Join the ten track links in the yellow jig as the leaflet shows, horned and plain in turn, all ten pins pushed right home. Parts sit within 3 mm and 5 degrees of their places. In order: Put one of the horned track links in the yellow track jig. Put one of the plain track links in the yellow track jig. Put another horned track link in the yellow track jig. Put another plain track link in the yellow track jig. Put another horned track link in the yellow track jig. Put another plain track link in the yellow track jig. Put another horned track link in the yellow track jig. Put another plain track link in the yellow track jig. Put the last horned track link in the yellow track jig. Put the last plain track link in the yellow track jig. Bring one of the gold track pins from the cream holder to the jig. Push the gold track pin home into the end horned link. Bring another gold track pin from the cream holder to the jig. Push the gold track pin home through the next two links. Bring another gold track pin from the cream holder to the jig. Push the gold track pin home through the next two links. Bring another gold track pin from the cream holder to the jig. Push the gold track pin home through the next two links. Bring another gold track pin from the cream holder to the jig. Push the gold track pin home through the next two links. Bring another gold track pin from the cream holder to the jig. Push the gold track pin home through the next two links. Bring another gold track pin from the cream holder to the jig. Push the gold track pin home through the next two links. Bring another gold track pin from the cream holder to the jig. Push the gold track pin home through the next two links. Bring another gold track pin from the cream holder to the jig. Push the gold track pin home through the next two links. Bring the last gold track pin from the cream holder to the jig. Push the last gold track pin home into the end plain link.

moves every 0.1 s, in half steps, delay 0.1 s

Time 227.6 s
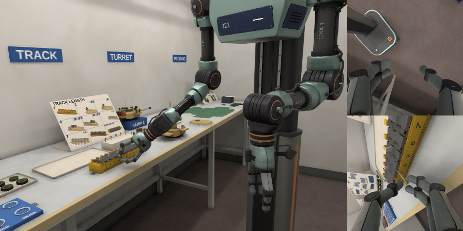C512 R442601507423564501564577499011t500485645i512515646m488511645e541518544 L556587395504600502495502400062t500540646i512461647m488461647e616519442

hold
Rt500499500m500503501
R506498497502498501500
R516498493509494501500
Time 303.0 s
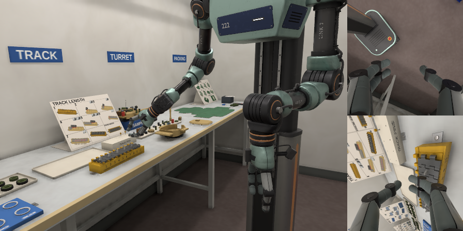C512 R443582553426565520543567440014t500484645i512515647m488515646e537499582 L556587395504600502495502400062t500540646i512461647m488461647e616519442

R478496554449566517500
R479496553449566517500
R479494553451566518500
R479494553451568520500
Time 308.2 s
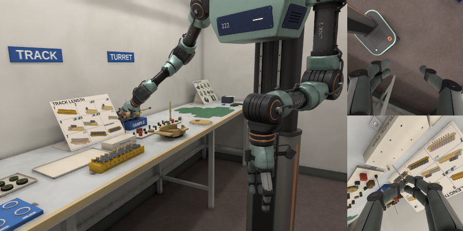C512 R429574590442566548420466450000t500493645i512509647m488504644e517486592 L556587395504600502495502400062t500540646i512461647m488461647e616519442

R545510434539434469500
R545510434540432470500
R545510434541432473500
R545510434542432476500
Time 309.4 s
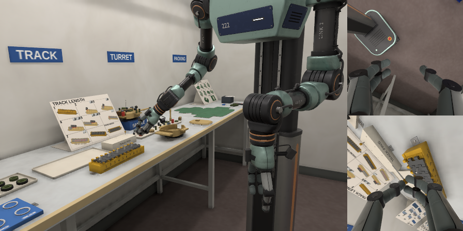C512 R456582546427568513548563439000t500493645i512509647m488503644e548498582 L556587395504600502495502400062t500540646i512461647m488461647e616519442

R543518437548434497500
R541528436548434500500
R533544447541444501500
R519562467527464502500
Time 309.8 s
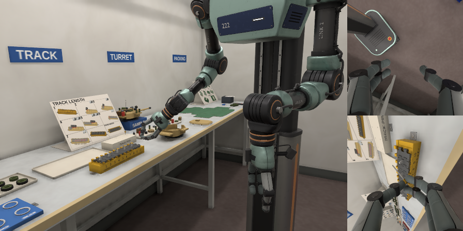C512 R464587534425566502565574483000t500493645i512509647m488503644e558503573 L556587395504600502495502400062t500540646i512461647m488461647e616519442

R509566484513482501500
R503558495
R500538500
R499516502
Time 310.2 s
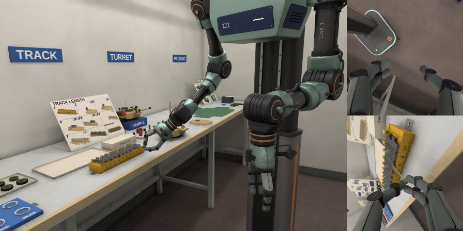C512 R465600531425566499566575498000t500493645i512509647m488503644e557508565 L556587395504600502495502400062t500540646i512461647m488461647e616519442

hold
hold
R502498501
hold
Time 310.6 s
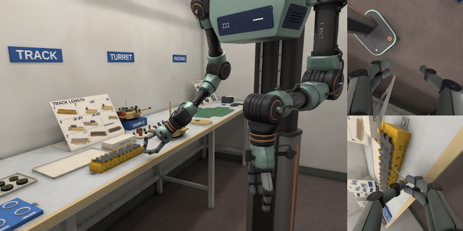C512 R465600531425566499566575498000t500493645i512509647m488503644e557508565 L556587395504600502495502400062t500540646i512461647m488461647e616519442

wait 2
R502500501500498500500
R501500503
R499500502500500500500
hold
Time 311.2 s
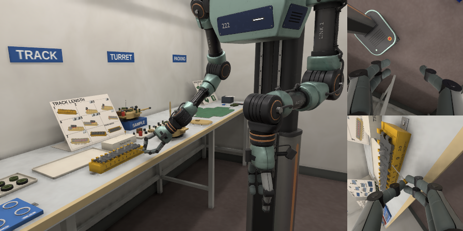C512 R465601531425566499566575498000t500493645i512509647m488503644e556508566 L556587395504600502495502400062t500540646i512461647m488461647e616519442

hold
hold
Ri500490496
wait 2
R501498503502502504500
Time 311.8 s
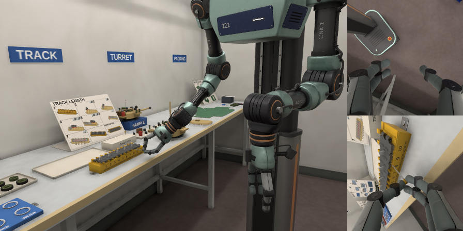C512 R465601531425566499566575498000t500493645i512509647m488503644e556508565 L556587395504600502495502400062t500540646i512461647m488461647e616519442

R500498504503502506500
R498498503
R495498504501502503500
R494498503502502501500
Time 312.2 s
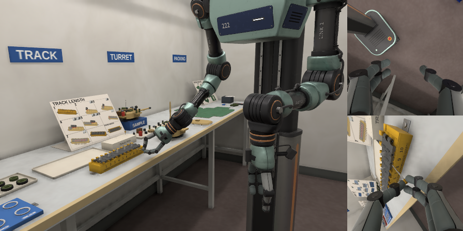C512 R464600532423563501563577498000t500493645i512509647m488503644e556508564 L556587395504600502495502400062t500540646i512461647m488461647e616519442

R495500504
R495500504
R495498504
hold
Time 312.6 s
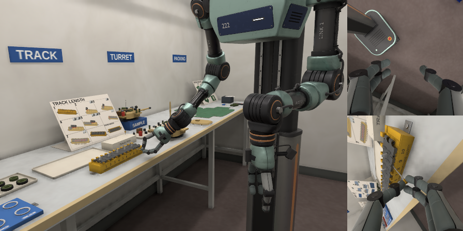C512 R463601533423564502564577498000t500493645i512509647m488503644e555508565 L556587395504600502495502400062t500540646i512461647m488461647e616519442

hold
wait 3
R495500504
R486500508
R482498511
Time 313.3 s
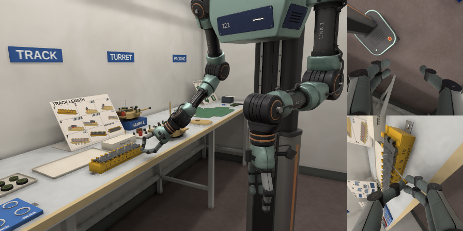C512 R461601534423564502564577498000t500493645i512509647m488503644e554509565 L556587395504600502495502400062t500540646i512461647m488461647e616519442

R483498509
R489498507
R495498504
hold
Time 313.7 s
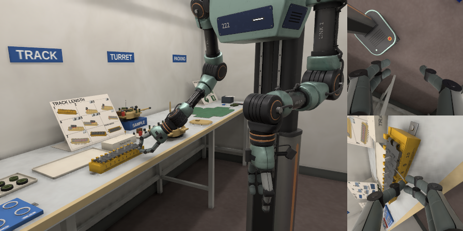C512 R459600535423564501564577498000t500493645i512509647m488503644e552508566 L556587395504600502495502400062t500540646i512461647m488461647e616519442

hold
Rt500503499i500495498
Rt500501500i500499500m500499500
Rt500498500i500502500m500502500
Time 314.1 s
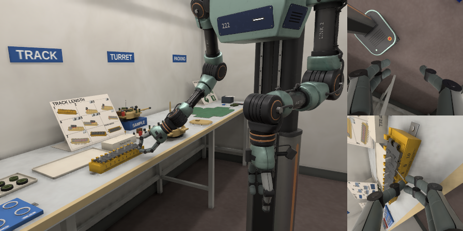C512 R459600535423564502564577498000t500492645i512509647m488503644e552508566 L556587395504600502495502400062t500540646i512461647m488461647e616519442

Rt500497500i500503500m500503500
Rt500496499i500503499m500505500
Rt500494500i500505499m500507501
R500500500t500495500i500504500m500507502
